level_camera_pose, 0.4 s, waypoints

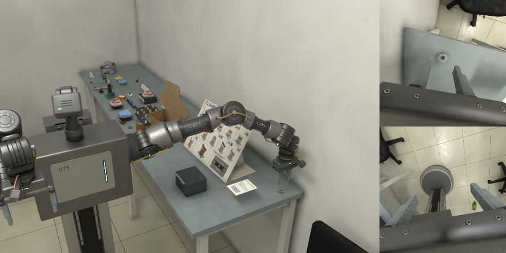R -459 688 777, 0 100 0, -89 0 -45, 110. L 425 973 1318, -1 100 0, -89 -1 -46, 45. Base. Camera 1039, 0 46 89, 100 1 0
R385672444500600500411500455110 L606743580499600500411499454045 B500500500

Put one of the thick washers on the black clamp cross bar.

L607756579500600500411500454045
